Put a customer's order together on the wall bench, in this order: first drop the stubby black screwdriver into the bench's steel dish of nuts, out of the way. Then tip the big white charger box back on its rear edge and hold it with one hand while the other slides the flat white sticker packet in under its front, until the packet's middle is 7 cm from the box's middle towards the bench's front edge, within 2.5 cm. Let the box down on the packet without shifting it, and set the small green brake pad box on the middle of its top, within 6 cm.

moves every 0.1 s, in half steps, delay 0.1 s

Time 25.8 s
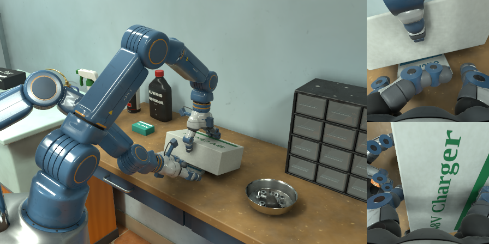C524 R511647532492599492566511574113t500454617i515589604m484589604e475554484 L495660515563548561565510424077t500569616i515520589m485419610e406582485

R500524498491500507500 L415460482t500503499
R499526496493500505500 L404466489t500503499
R497528496494500503500 L399472498t500504499
R497528494496500503500 L398474508t500504498
R497530494498500502500 L398480522t500505498
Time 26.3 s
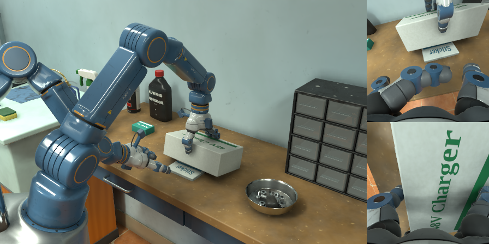C524 R510648531495600495567507574113t500454617i515589604m484589604e475552483 L469650511563548560565510424082t500574614i515520589m485419610e390564488

R497530494498500502500 L398486534t500505497
R497530496496500503500 L401490544t500505497
R499530496496500503500 L410492547t500503498
R500528498496500503500 L429496540
R502526500495500505500 L450498531
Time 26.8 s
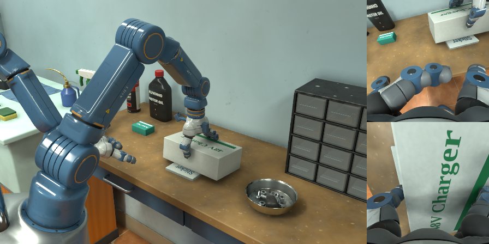C524 R509650530502600502567497575112t500454617i515589604m484589604e473549480 L442645521563548561565510425088t500580611i515520589m485419610e368555495

R502524500 L476500517
hold
L505502503
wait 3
L505502505
hold
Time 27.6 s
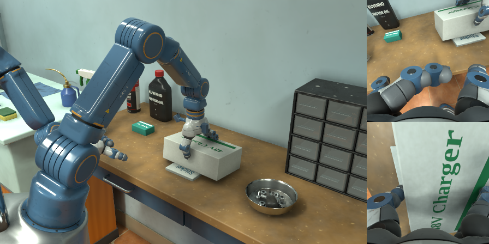C524 R509650530502600503567497575112t500455617i515590604m484590604e473549479 L437645523563548561565510425088t500580611i515520589m485419610e361554496

hold
L505500503
hold
hold
R502514500t500506500i500497502m500498502 L485500508t500489505i500480521m499520507
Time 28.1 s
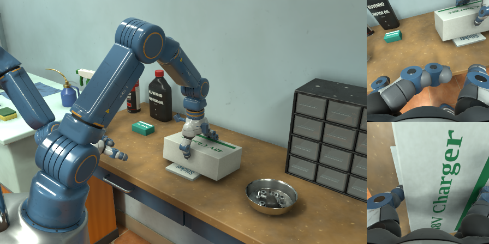C524 R509650530502600503567497575112t500455617i515590604m484590604e473549479 L437645523563548561565510425088t500580611i515520589m485419610e361554496

R500502498t500499500i500500501m500500501 L461496513t500488505i500450532m499515507
R497486496493500505500i500501500m500501500 L438492519t500493504i500417528m500508506
R494468497 L422490519
R481448507497500505500t500499500i500498502m500498502 L412488518i500448503
R463440521501500506500t500493499i500489508m500489508 L410488519i500469494
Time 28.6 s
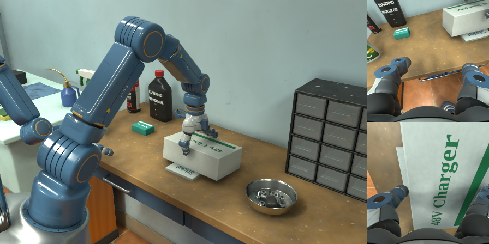C524 R508645529500600500567500575114t500454617i515590603m484590603e472547478 L422643528563549560565510424108t500571615i515452623m485428617e350551496

R441462543505500507500t500488499i500484510m500484510 L412490520
R428488561507500509500t500488499i500483510m500482510 L418490520
R423502567508500511500i500484507m500484507 L435492515i500495498
R425502569510498511500i500488503m500488503 L457496510
R429504572509498509500i500490502m500491502 L478498505
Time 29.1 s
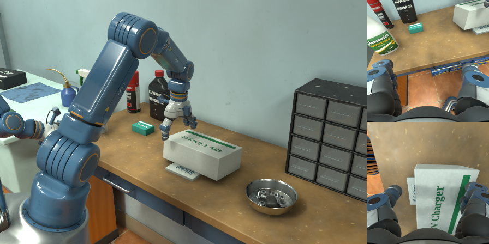C524 R490639544492600506566501575106t500442616i515571616m484571616e468545479 L401640533563549561565510425114t500572615i515430618m485429617e329548492

R434508578509500509500i500492501m500492501
R441512585510500511500t500499500i500494501m500493501e498532547
R450514588510500511500i500494500m500494500e501538550
R458516589510500511500
R460518592509500509500i500497500
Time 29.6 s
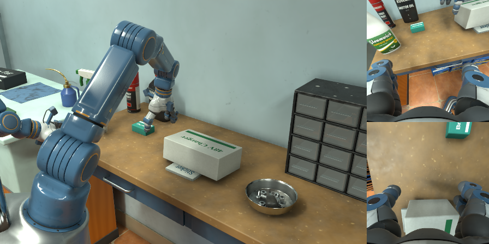C524 R474642567483598514566501575097t500441616i515560617m484560617e466552491 L400640534563549560565510425114t500572615i515430617m485429617e326548491

R460520592509500509500
R463520594509500509500
R464520592509500509500
R466520588509500509500
R471514569509500507500
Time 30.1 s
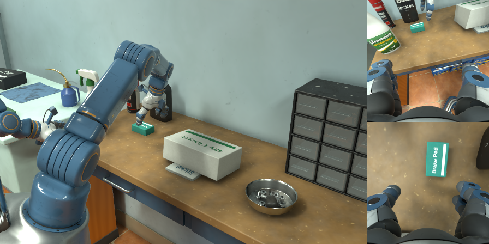C524 R465647593475594521566501575095t500441616i515558617m484558617e464569508 L400640534563549561565510425114t500572615i515430617m485429617e326548491

R480510547507500505500
R491504523
hold
hold
hold
R500500500
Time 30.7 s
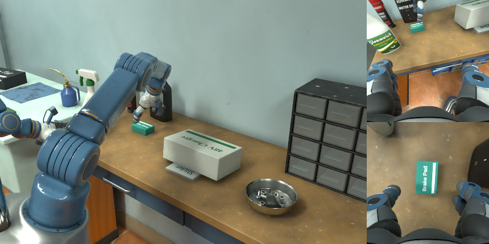C524 R461649601472593525566500575095t500441616i515558617m484558617e461579515 L400640534563549561565510425114t500572615i515430617m485429617e326548491

hold
L497498496
L495496497
hold
L500500498
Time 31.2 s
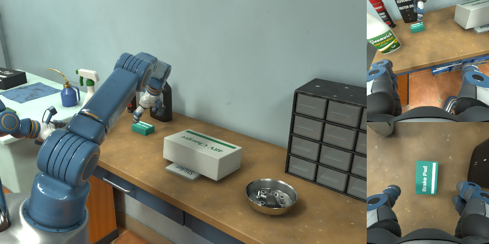C524 R461649602472593525566500575095t500441616i515558617m484558617e461579515 L399640533563549561565510425114t500572615i515430617m485429617e326548490

hold
hold
R494516503t500505500i500495500m500494500
R487534508498500498500t500510500i500489500m500489500
R484544512497498496500t500512500i500488500m500488500
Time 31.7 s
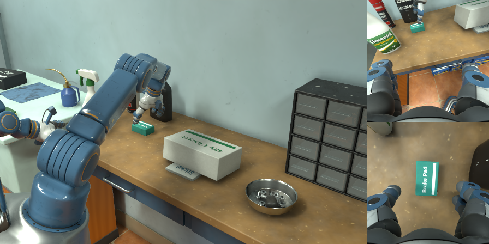C524 R460652602472593524566500575091t500442616i515557617m484556617e461580515 L399640533563549561565510425114t500572615i515430617m485429617e326548490

R482546513t500502500i500498500m500497500
R483544510500500498500t500501500i500499500m500498500
R487534508498500498500t500500499i500499500
R493518505t500505500i500495500m500496500
R498506500t500502500i500498500m500497500
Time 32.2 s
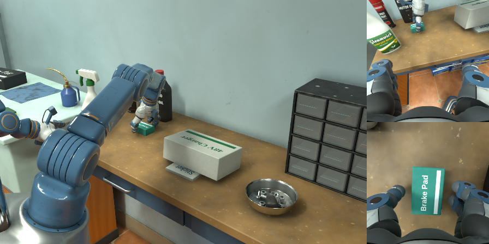C524 R456663605474594522565500576078t500449616i515550617m484549617e458589520 L399640533563549561565510425114t500572615i515430617m485429617e326548490

Rt500502500m500498500
Rt500506500i500496500m500495500
Rt500502500i500499500m500498500
R500500500t500505500i500495500m500495500
Rt500504500i500496500m500496500
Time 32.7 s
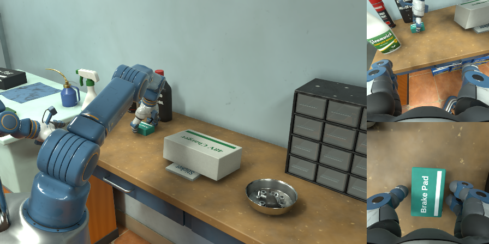C524 R456663605474594522565500576069t500454616i515546617m484545617e457590520 L399640533563549561565510425114t500572615i515430617m485429617e326548490

Rt500509500i500490500m500490500
Rt500512500i500488500m500488500
Rt500511500i500488500m500489500
Rt500502500i500499500m500499500
Rt500503498i500499499m500498499
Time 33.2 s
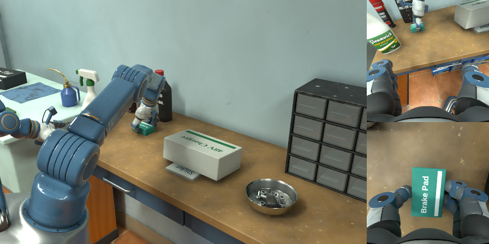C524 R456663605474594522565500576051t500463617i515536618m484536618e457590520 L399640533563549561565510425114t500572615i515430617m485429617e326548490

Rt500507497i500496498m500496498
Rm500494498
Rt500509498i500493499m500492499
Ri500493499
hold
hold
Rm501493498
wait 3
R502496498
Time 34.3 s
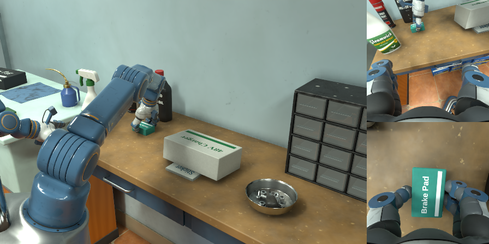C524 R456663605474594522565500576050t500464616i515536617m485536617e457590520 L399640533563549560565510425114t500572615i515430617m485429617e326548490

hold
hold
hold
R502474498
R505446493
R512420488 L500498498
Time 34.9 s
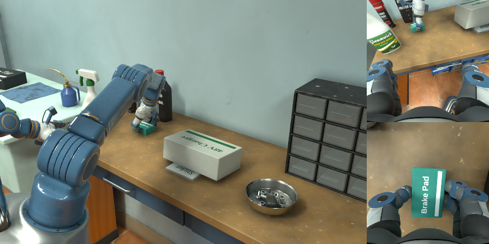C524 R457661605474594522565500576050t500464616i515536617m485536617e458588520 L399640533563549560565510425114t500572615i515430617m485429617e326548490

R520406481
R530404470
R542416454
R556438438498500502500
R565460428496502503500
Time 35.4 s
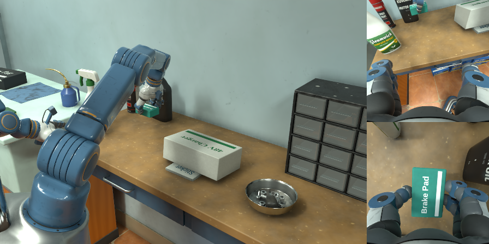C524 R463638598474594522565500576050t500464616i515536617m485536617e461573512 L399640533563549560565510424114t500572615i515430617m485429617e326548490

R568480424494502503500
R570490422496500503500
R570496420496500503500
R570496420496500503500
R570496422496500503500
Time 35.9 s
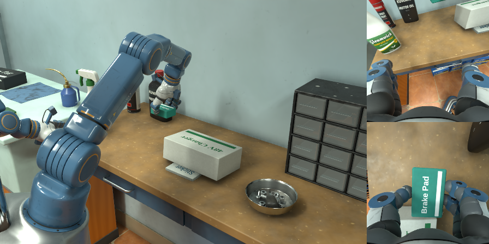C524 R481633577472594520566504575050t500464616i515536617m485536617e471560496 L399640533563549560565510424114t500572615i515430617m485429617e326548490

R572498421496500503500
R572498419496500503500
R570496420496500503500
R570496420496500503500
R568498422497500505500
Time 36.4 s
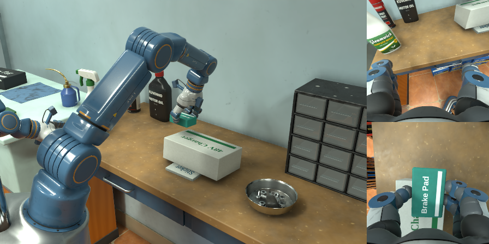C524 R500632555470594517566508575050t500464616i515536617m485536617e477555484 L399640533563549560565510424114t500572615i515430617m485429617e326548490

R563502431496502503500
R554508440496500503500
R535518459
R517528479t500508498m500492498
R505534493
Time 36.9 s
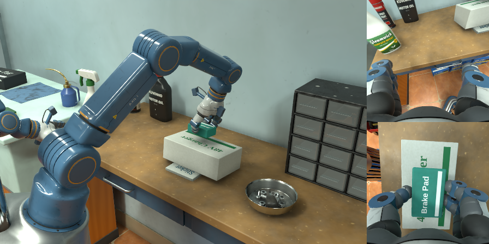C524 R515634537467593515566511575050t500464616i515536617m485536617e483556478 L399640533563549561565510425114t500572615i515430617m485429617e326548490

R502532498
R502518498
R500504498
hold
hold
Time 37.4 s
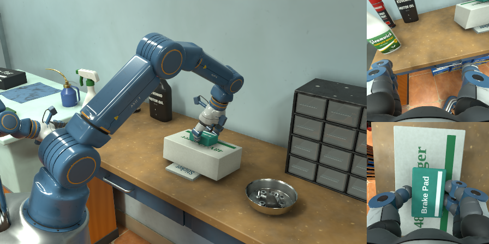C524 R516641536467593515566511575050t500464616i515536617m484536617e484558479 L399640533563549560565510425114t500572615i515430617m485429617e326548490

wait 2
R500500500t500504499i500497499m500496499
Rt500499500i500499500m500499500
Ri500501500m500501500
Rt500499500i500502500m500502500
Rt500498500i500503500m500503500
Rt500497500i500503500m500503500
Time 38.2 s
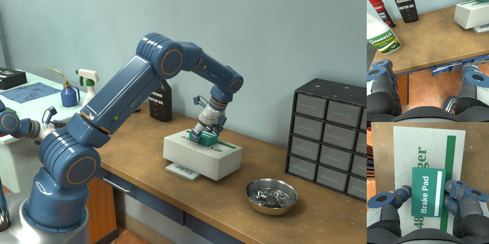C524 R516641537467593515566511575053t500462616i515538618m484537617e484558479 L399640533563549560565510425114t500572615i515430617m485429617e326548490

Rt500491500i500508500m500508500
hold
hold
hold
hold
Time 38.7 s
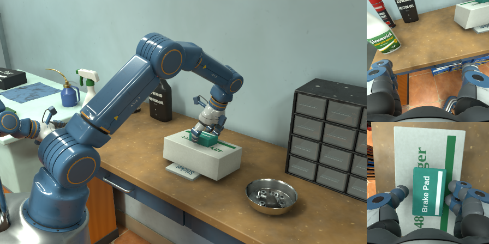C524 R516641537467593515566511575068t500454616i515545618m484544618e484558479 L399640533563549561565510425114t500572615i515430617m485429617e326548490

hold
R504486497
R513462494
R510436484
R494416475
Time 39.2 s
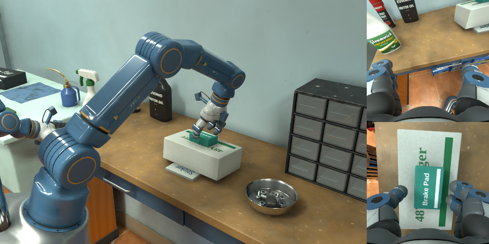C524 R518635536467593515566512575070t500453616i515546618m484546617e484557478 L399640533563549560565510425114t500572615i515430617m485429617e326548490

R473408465
R454412460
R450428463
R460446471
R475468483
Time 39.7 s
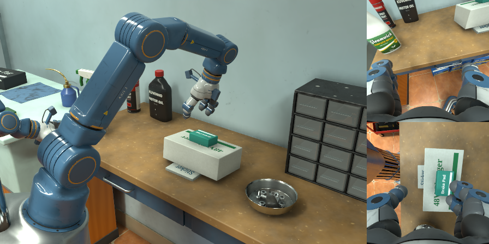C524 R508613527467593515566511574070t500453616i515546618m484546617e474544466 L399640533563549561565510425114t500572615i515430617m485429617e326548490

R489486493
hold
hold
hold
hold
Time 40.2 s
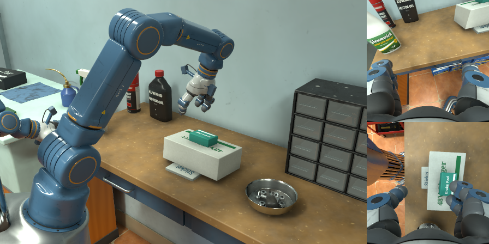C524 R506610525467593515566511575070t500453616i515546618m484546617e471541463 L399640533563549561565510425114t500572615i515430617m485429617e326548490

hold
hold
hold
hold
